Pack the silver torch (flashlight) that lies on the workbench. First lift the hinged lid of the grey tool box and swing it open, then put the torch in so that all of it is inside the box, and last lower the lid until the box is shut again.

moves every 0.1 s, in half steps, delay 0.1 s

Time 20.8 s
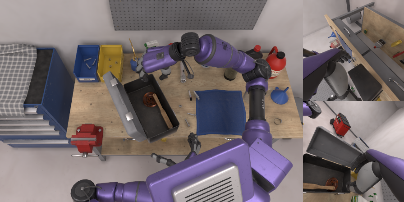C563 R509798445494599515400494499057t526540717i537623720m507623719r478625713l452628691e653784437 L531852360449526582414477454168t526543701i536293701m507293702r478292695l451297664e424818286

R573562560503514506500t500504499i500497499m500498499
R571562563503514506500t501511498i500495499m500497499
R569560561501512508500t500500501i500501500m500501500
R569558561501510508500
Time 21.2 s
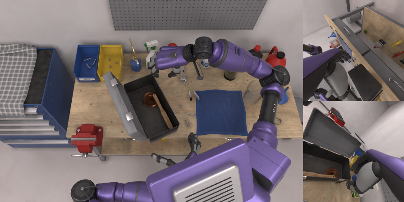C563 R523811459489598518401488508046t527547716i537619719m507621718r478624713l452628691e677788429 L531852360449526582414477455168t526543701i536293701m507293702r478292695l451297664e424818286

R571560561501510508500m500502501
R571562563501510508500t500498500
R569562563501510510500
R569560563501510510500
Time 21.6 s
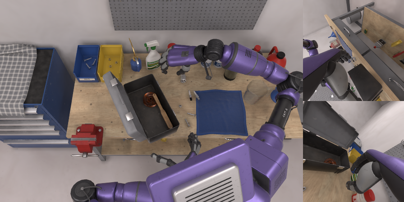C563 R537825473483597519403480515056t526541718i537623719m507623719r478624713l452628691e696785417 L531852360449526582414477455168t526543701i536293701m507293702r478292695l451297664e424818286

R571560563501508510500
R569560563501508510500
R567560561499508508500
R565556559499508508500
